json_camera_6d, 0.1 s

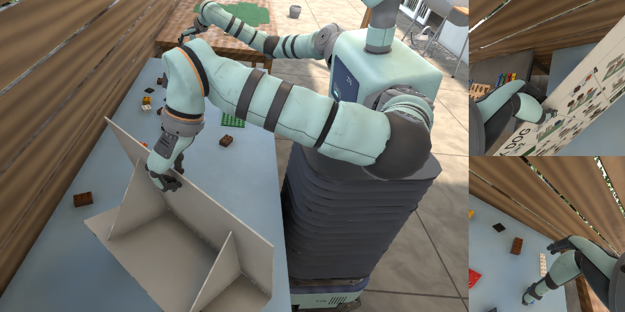R -199 -464 1355, -8 76 64, -88 -37 32, 81, tips 13 -10 103, 18 89 104, 3 90 105. L -103 40 547, 16 55 82, 65 -68 33, 0, tips 13 -34 104, 18 -44 105, 4 -44 105. Base. Camera 1448, 9 -76 -65
{"right": {"position": [-0.199, -0.464, 1.355], "rotation": [-0.476, 0.537, -0.696, -0.875, -0.366, 0.316], "gripper": 0.081, "thumb": [0.013, -0.010, 0.103], "index": [0.018, 0.089, 0.104], "middle": [0.003, 0.090, 0.105]}, "left": {"position": [-0.103, 0.040, 0.547], "rotation": [-0.742, -0.484, 0.464, 0.651, -0.683, 0.330], "gripper": 0.000, "thumb": [0.013, -0.034, 0.104], "index": [0.018, -0.044, 0.105], "middle": [0.004, -0.044, 0.105]}, "base": [0.000, 0.000, 0.000]}

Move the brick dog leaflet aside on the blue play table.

{"right": {"position": [-0.199, -0.464, 1.355], "rotation": [-0.476, 0.537, -0.697, -0.875, -0.366, 0.316], "gripper": 0.081, "thumb": [0.013, -0.010, 0.103], "index": [0.018, 0.089, 0.104], "middle": [0.003, 0.090, 0.105]}, "left": {"position": [-0.103, 0.042, 0.538], "rotation": [-0.808, -0.434, 0.398, 0.575, -0.728, 0.372], "gripper": 0.000, "thumb": [0.015, -0.061, 0.090], "index": [0.017, -0.028, 0.096], "middle": [0.004, -0.033, 0.099]}, "base": [0.000, 0.000, 0.000]}
